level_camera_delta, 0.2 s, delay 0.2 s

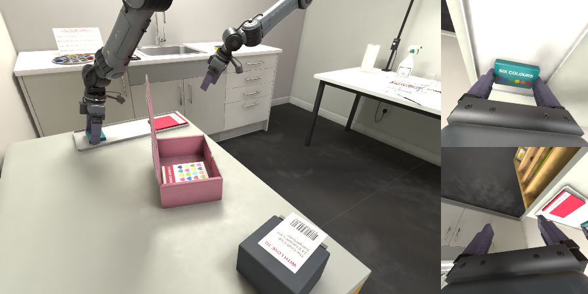R -39 307 1051, -43 89 15, -34 0 -94, 94. L -441 421 770, -22 97 -14, 56 1 -83, 79. Base. Camera 441, 2 51 86, 100 -4 0

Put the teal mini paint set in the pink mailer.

L503485501500500500495 B500500500
